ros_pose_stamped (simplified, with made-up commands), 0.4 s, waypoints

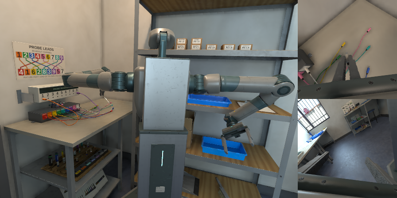R -118 -428 819, -89 31 -33, 45 66 -60, 128. L 673 483 946, 43 23 -87, 49 -87 1, 11. Base. Camera -889 128 1235, 98 -7 -20, -6 -100 4
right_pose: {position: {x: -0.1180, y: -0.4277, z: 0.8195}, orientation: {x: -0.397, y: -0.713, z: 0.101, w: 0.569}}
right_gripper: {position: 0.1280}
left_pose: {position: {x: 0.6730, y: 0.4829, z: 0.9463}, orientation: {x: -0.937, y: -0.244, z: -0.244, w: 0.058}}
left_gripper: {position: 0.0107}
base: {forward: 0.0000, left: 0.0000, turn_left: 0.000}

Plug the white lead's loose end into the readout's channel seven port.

left_pose: {position: {x: 0.5670, y: 0.5600, z: 0.9771}, orientation: {x: -0.879, y: -0.414, z: -0.215, w: 0.100}}
left_gripper: {position: 0.0000}
base: {forward: 0.0000, left: -0.0001, turn_left: 0.000}
